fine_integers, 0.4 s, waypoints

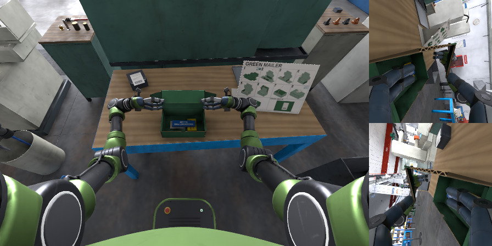R 622 -107 1002, 14 96 -23, 31 -26 -91, 60, tips 0 -40 146, 12 37 147, -12 37 147. L 621 126 1002, 16 -96 -23, -30 -27 91, 60, tips 0 40 146, 12 -37 146, -12 -37 146. Base. Head 0 58. Camera 105 0 1637, 53 0 -85, 0 -100 0
62208,-10697,100217,-18042,-1884,-3544,6030,0,-4025,14562,1152,3701,14704,-1151,3729,14666,62070,12602,100175,18087,-1701,3652,6000,0,4027,14554,1151,-3693,14638,-1152,-3674,14627,0,0,0,-4,10120

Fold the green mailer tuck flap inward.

59447,-17041,101672,-18904,-2962,-7939,5877,0,-3855,14562,1151,3689,14706,-1152,3714,14667,59208,18973,101621,18990,-2676,8124,5848,0,3864,14552,1151,-3654,14640,-1151,-3763,14628,6,-5,-3,-18,10129
